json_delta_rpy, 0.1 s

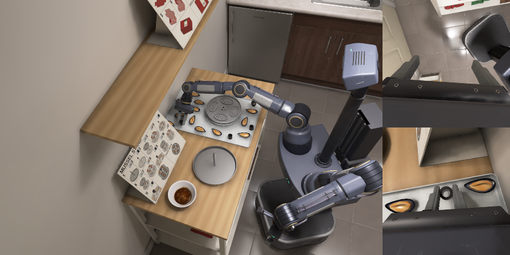R 685 -425 52, 38 52 -77, 81 -59 0, 25. L 377 343 181, 6 -6 -100, -70 -71 0, 110. Base. Camera 664 682 1503, -2 -59 -81, -98 16 -10

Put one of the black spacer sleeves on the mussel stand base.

{"right": {"grip": 0.00}}
